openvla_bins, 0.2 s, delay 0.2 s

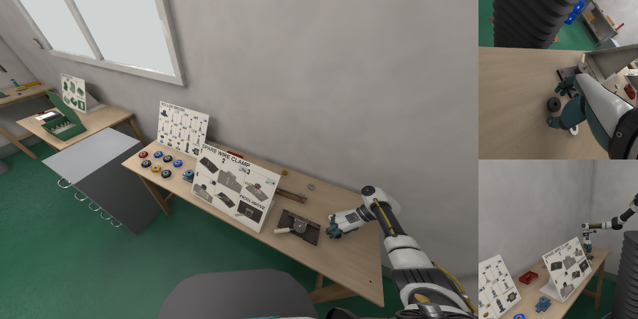R 441 329 712, 0 71 71, -99 11 -11, 56, tips 15 11 124, 24 82 125, 6 82 125, -9 40 66, -22 39 60. Base. Camera 765, 0 -71 -71

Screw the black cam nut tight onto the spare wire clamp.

128 128 129 128 128 128 115 128 130 128 128 126 128 128 126 128 128 128 128 128 128 128 128 128 128
